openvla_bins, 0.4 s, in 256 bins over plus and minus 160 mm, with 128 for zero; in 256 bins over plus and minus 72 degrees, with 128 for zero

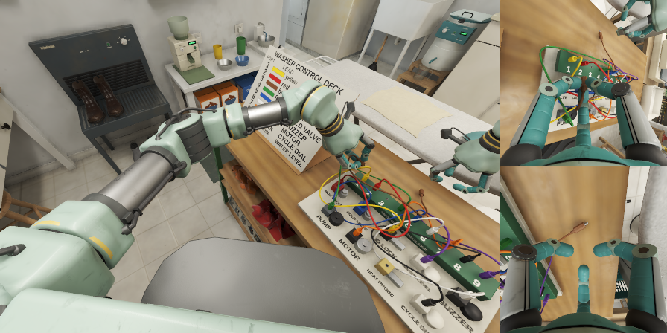R 577 44 596, 0 62 78, 100 7 -6, 34, tips 0 -25 133, 22 12 132, -21 13 132. L 299 -20 559, 69 50 52, 71 -37 -59, 7, tips 0 12 146, 10 -6 146, -9 -6 146. Base. Camera 1404, 0 -63 -78

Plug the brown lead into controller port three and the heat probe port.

126 137 149 128 129 130 52 128 130 127 126 128 127 130 126 127 128 128 128 128 128 128 46 128 128 128 128 128 128 128 128 128 128 128 128
